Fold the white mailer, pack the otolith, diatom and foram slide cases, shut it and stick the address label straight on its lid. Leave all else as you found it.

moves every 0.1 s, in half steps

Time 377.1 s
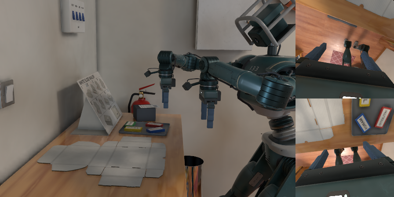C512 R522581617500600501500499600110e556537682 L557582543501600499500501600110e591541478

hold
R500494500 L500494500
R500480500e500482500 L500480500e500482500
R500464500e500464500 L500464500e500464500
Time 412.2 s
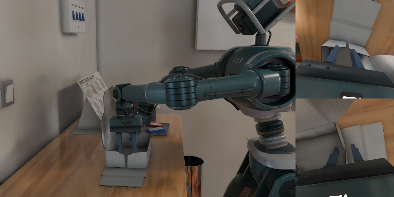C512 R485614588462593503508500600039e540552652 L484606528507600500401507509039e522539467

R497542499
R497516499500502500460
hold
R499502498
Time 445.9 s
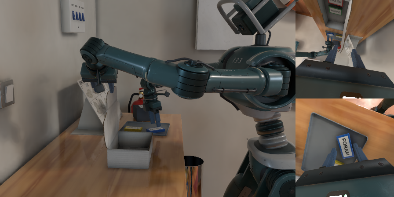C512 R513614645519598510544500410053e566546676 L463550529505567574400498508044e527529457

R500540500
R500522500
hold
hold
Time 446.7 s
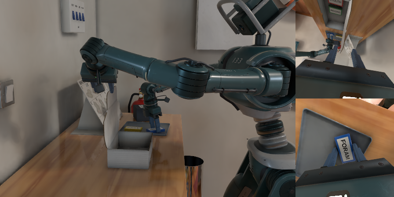C512 R513619645519598509543500410045e566548676 L463550529505567574400498508044e527529457

hold
R500500500500500500496
hold
R500500500500500500496
hold
R500500500500500500496
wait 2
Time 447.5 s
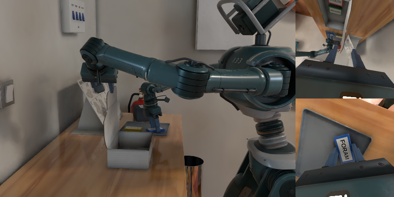C512 R513619645519598509543500410043e566548676 L463550529505567574400498508044e527529457

R500466500
R499430498500498500500
R496412482500488500500
R491416467502474499500
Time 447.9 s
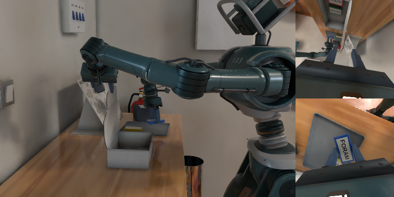C512 R513605642518598510549500413043e567544676 L463550529505567574400498508044e527529457

R484438452502454499500
R482464445500438500500
R480480439500430500500e458490476
R480484439500430500500
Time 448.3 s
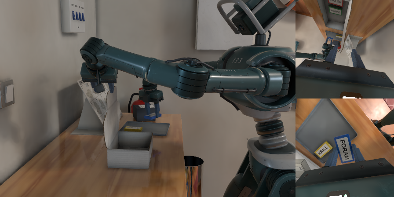C512 R509598631512598517583500444043e559542672 L463550529505567574400498508044e527529457

R479484437500430500500
R480484439500428500500
R479484437500428500500
R479486437501430502500
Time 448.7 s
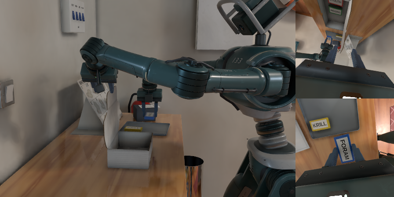C512 R505595619503598521599500487043e550541666 L463550529505567574400498508044e527529457

R477488436501430502500
R477490436500428500500
R474492435500428500500
R474494435498428501500
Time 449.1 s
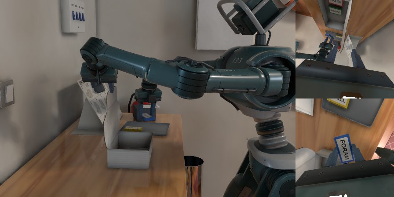C512 R500592605492598520592500539043e543540658 L463550529505567574400498508044e527529457

R472496435498430501500
R472498435500430500500
R474502435500428500500
R474504433500428500500
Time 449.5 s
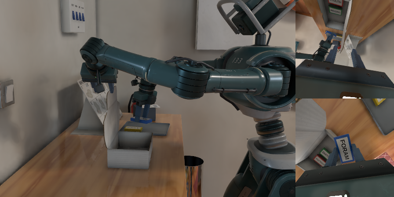C512 R493592589483598511554500584043e537539651 L463550529505567574400498508044e527529457

R474508435501428502500
R473516437501432502500
R477544444498446501500
R481572454498464501500
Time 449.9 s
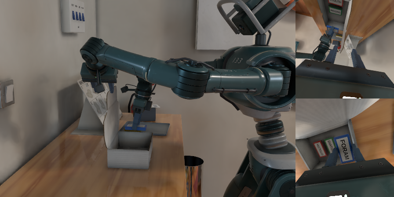C512 R488599576480598502513500599043e533541643 L463550529505567574400498508044e527529457

R489592474
R497594490500496500500
R502580499
R500558500500500500510
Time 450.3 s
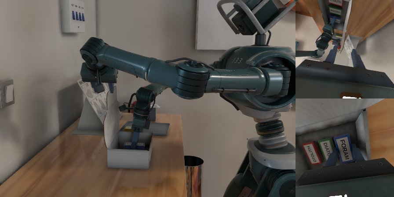C512 R487617574479598502508500600043e532550639 L463550529505567574400498508044e527529457

R500530500500500500507
hold
hold
hold
hold
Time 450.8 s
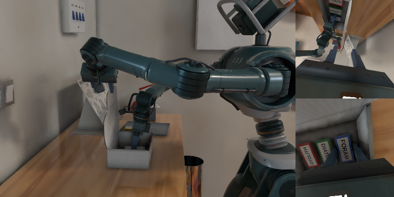C512 R487619574479598502508500600050e532552638 L463550529505567574400498508044e527529457

R503458501
R504414501
R504386501
R508380506500502500494
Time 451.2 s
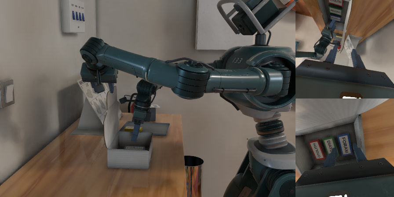C512 R488604574479598502508500600050e532545640 L463550529505567574400498508044e527529457

R510390530494512496500
R513410559489526491500
R516430573482546485500
R514442573476560478500
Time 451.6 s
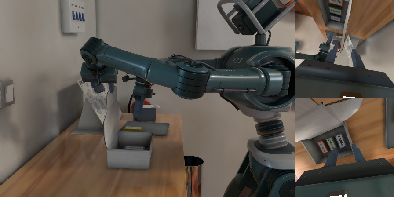C512 R491584584485599497527507596044e536537650 L463550529505567574400498508044e527529457

R509446573474566477500
R501448573474566477500e541484554
R478454568474566477500
R453458562474566477500
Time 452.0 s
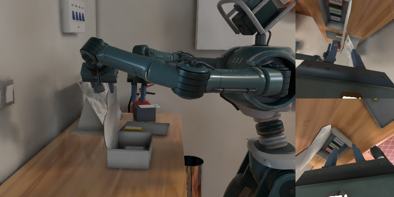C512 R490573600496598482571515569044e544534661 L463550529505567574400498508044e527529457

R438464556474566479500
R435470551474566479500 L501504504
R437494525474566479500 L509522527
R440524497474564479500 L514544548
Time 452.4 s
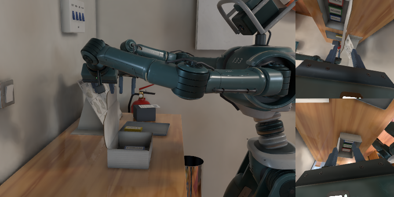C512 R478567609499594466595512529044e543534659 L463551530505567574400498508044e527530457

R458558469478554484500 L517550553
R481576454484540489500 L517542545e496512506
R495576453492522494500 L511524528
R501562464497506499460 L505508509500500500460
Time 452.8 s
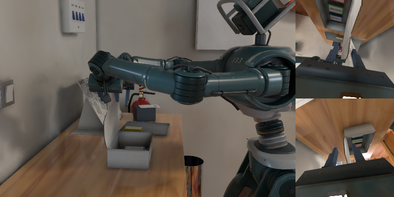C512 R471581602495588454600502492044e542542657 L467560541505567574400498508044e526533458

R501538479500500500460 L500502500500500500460
R500514494500500500461 L499500498500500500460
R500500500
hold
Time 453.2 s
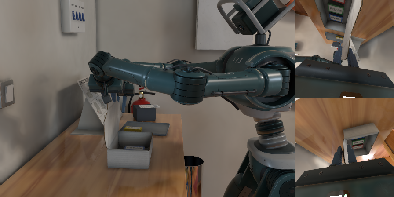C512 R471586599495588453600501491012e542544656 L467561541505567574400498508014e526533458

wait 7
R501498502 L500498500
hold
hold
hold
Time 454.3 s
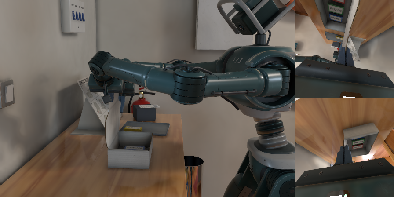C512 R471586599495588453600501491002e542544656 L467560541505567574400498509002e526533458

L503500497500500513500
L508500498502500525500
L511502496502500539500
R501500502500500500500 L511502496504500551500
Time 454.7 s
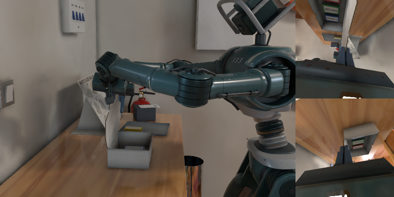C512 R471586599494588453600502491002e542544656 L468560541494566575402482508002e529534452

L513506496505500561500
L515508495505500566500
L513510496506500570500
L513512496506500570500
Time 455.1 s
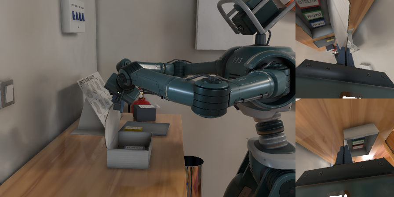C512 R471586599494588454600503491002e542544657 L472562541466553578420440507002e539538441

L511512494505498568500e540516462
L509514495505498566500e533524472
L507514496506500563500e532562483
L506512498505500561500
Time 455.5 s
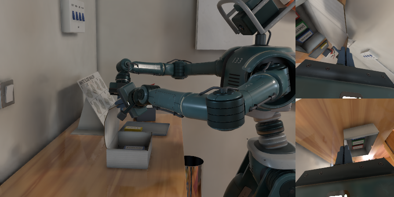C512 R471586599494588454600502491002e542544656 L474565541448532579452412504002e546546435

R502500499 L503512497506500563500
L504514499507500565500
L501514497506498563500
L499514498507498559500
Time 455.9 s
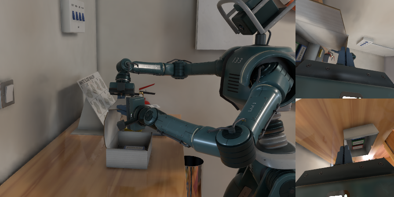C512 R471586599494589454600502491002e542544657 L475568540440499580501400500002e555569438

L497510497506498551500e521560527
L497506497504498537500e509530516
L499500498502498520540
L501490497503498510540
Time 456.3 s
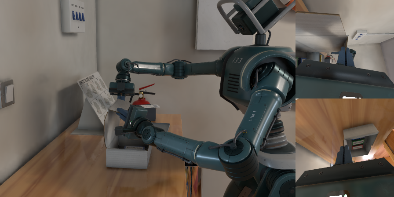C512 R471586599494589454600502492002e542544656 L474570540443481580528404498007e557577441

L504488499501498502540
L508486498500500500538e502492493
L511484494e504488488
L515484489e510490484
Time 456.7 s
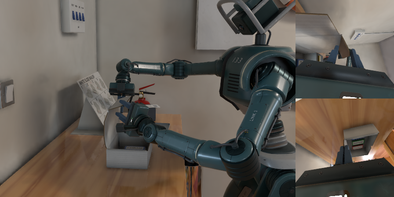C512 R471586599494589454600502492002e542544656 L476567539443480580530405497042e558576440

L520490479499500498500e520488477
L527498455498498494500e537476460
L528502438496496482500
L508502442491492459500
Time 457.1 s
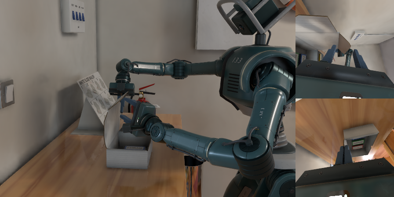C512 R471586599495589454600502492002e542544656 L481566530441485579524403499054e565571432

L486496456486488439482
L475492464484486432500
L473492463483486430500
L474492460483486428500
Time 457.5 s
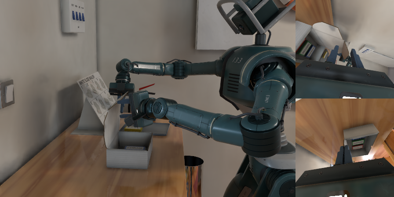C512 R471586599495589454600502491002e542544656 L478565523435518574482402509039e563554426

L477492461483486428500
L478492465483488430500
L476496472483488430500
L473506490483486428500
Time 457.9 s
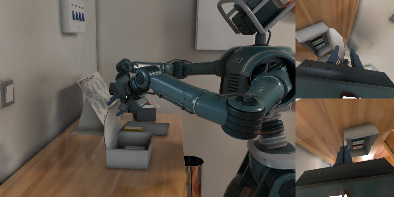C512 R471586599495589454600502492002e542544656 L472563514452562561430431515036e552546430

L473518507483486428500
L477526518481486430500
L483532526482486432500
L485540532485488442500
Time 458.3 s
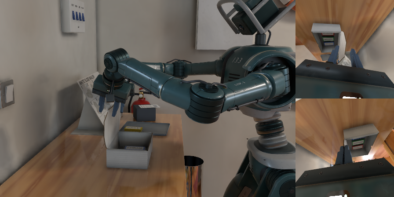C512 R471586599495589454600502492002e542544656 L467568517486586549403477512036e533541448

L488550533488492456500
L494558532493496477500
L498552526498498494464
L500532513
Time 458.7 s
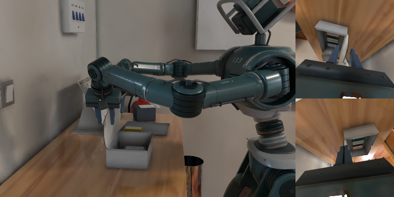C512 R471586599495589454600501491002e542544656 L465577523503590544400499509034e526543460

hold
hold
hold
hold
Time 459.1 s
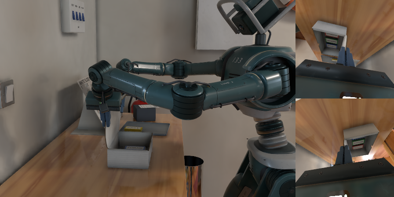C512 R471586599495589454600502492002e542544656 L465580525503590544400498509003e526543460

hold
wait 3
R506500500498514501500 L504500499500486500500
R512502498498528501500 L510502499500470500500
R520502496498546501500 L517502501502454499500
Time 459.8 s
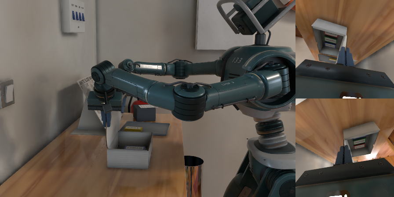C512 R472586599490588455598502482002e544544659 L466580524498590544400498499002e527544457

R525500492497560499500 L520500502502440499500
R526500489497566499500 L521500506502434499500e523492461
R525500486497568499500 L521500508501430497500
R523500482497570497500 L521500512501430497500
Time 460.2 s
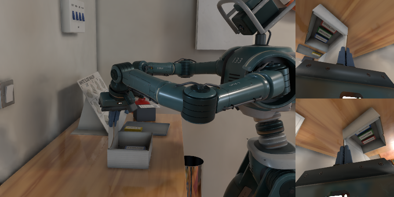C512 R478586597469588463579502439002e551543666 L470580525478589539411498454002e532543449

R520502479497572497500 L519502513501430497500
R515502476497572499500 L516502516501430497500
R513502475497570499500 L513502519501428497500
R510502472497570497500e460494463 L511502520501428497500
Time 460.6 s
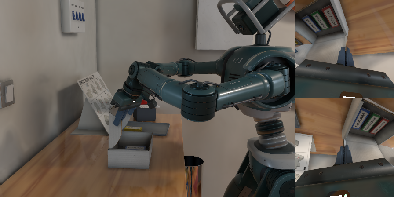C512 R481586592454587483538501408002e548543663 L474580529461589523447499415002e531542451

R508502472497570499500 L509502520502430499500
R506504473497564503500 L511504520503438503500
R508508479497552511500 L514508517506448511500
R514516485499534523500 L522514510507466523500
